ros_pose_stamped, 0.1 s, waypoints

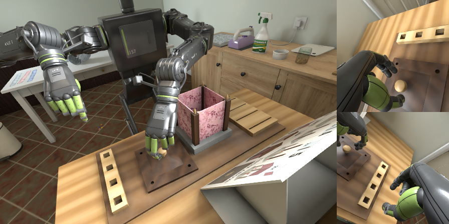R 452 -319 1028, 0 0 -100, 100 -1 0, 17, tips 15 24 125, 15 69 125, 6 43 74, -10 40 66, -22 39 60. L 588 -154 912, 0 0 -100, -65 76 0, 45, tips 15 -17 124, 24 -77 125, 6 -76 125, -10 -40 66, -21 -39 59. Base. Camera 911 -247 1277, -75 31 -59, 46 88 -12
right_pose: {position: {x: 0.4521, y: -0.3189, z: 1.0276}, orientation: {x: -0.709, y: -0.705, z: -0.002, w: 0.001}}
right_gripper: {position: 0.0169}
right_thumb: {thumb_x: 0.0153, thumb_y: 0.0243, thumb_z: 0.1245}
right_index: {index_x: 0.0153, index_y: 0.0694, index_z: 0.1255}
right_middle: {middle_x: 0.0064, middle_y: 0.0430, middle_z: 0.0736}
right_ring: {ring_x: -0.0103, ring_y: 0.0399, ring_z: 0.0661}
right_little: {little_x: -0.0215, little_y: 0.0391, little_z: 0.0597}
left_pose: {position: {x: 0.5879, y: -0.1537, z: 0.9117}, orientation: {x: -0.348, y: 0.938, z: 0.000, w: 0.000}}
left_gripper: {position: 0.0448}
left_thumb: {thumb_x: 0.0148, thumb_y: -0.0167, thumb_z: 0.1243}
left_index: {index_x: 0.0236, index_y: -0.0767, index_z: 0.1250}
left_middle: {middle_x: 0.0060, middle_y: -0.0762, middle_z: 0.1254}
left_ring: {ring_x: -0.0098, ring_y: -0.0401, ring_z: 0.0661}
left_little: {little_x: -0.0212, little_y: -0.0392, little_z: 0.0593}
base: {forward: 0.0000, left: 0.0000, turn_left: 0.000}

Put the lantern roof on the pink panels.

right_pose: {position: {x: 0.4515, y: -0.3196, z: 1.0277}, orientation: {x: -0.709, y: -0.705, z: -0.002, w: 0.000}}
right_gripper: {position: 0.0171}
right_thumb: {thumb_x: 0.0149, thumb_y: 0.0236, thumb_z: 0.1245}
right_index: {index_x: 0.0152, index_y: 0.0690, index_z: 0.1255}
right_middle: {middle_x: 0.0062, middle_y: 0.0434, middle_z: 0.0735}
right_ring: {ring_x: -0.0104, ring_y: 0.0399, ring_z: 0.0662}
right_little: {little_x: -0.0213, little_y: 0.0391, little_z: 0.0597}
left_pose: {position: {x: 0.5879, y: -0.1537, z: 0.8917}, orientation: {x: -0.347, y: 0.938, z: -0.001, w: -0.002}}
left_gripper: {position: 0.0376}
left_thumb: {thumb_x: 0.0148, thumb_y: -0.0207, thumb_z: 0.1243}
left_index: {index_x: 0.0236, index_y: -0.0729, index_z: 0.1250}
left_middle: {middle_x: 0.0060, middle_y: -0.0724, middle_z: 0.1255}
left_ring: {ring_x: -0.0098, ring_y: -0.0401, ring_z: 0.0665}
left_little: {little_x: -0.0213, little_y: -0.0390, little_z: 0.0589}
base: {forward: -0.0002, left: -0.0005, turn_left: 0.000}
